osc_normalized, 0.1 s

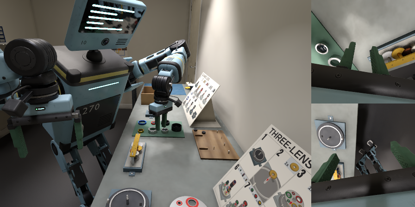R 420 -369 269, 0 0 -100, -60 -80 0, 110. L 394 122 117, 0 -1 -100, -12 -99 1, 33. Base. Camera 836 -526 514, -56 76 -34, 81 59 1

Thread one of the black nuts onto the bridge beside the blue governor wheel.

[0.000, 0.000, 0.000, 0.000, 0.000, 0.000, -1.00, 0.042, 0.140, 0.000, 0.004, 0.007, 0.223, 0.41, 0.000, 0.000, 0.000]
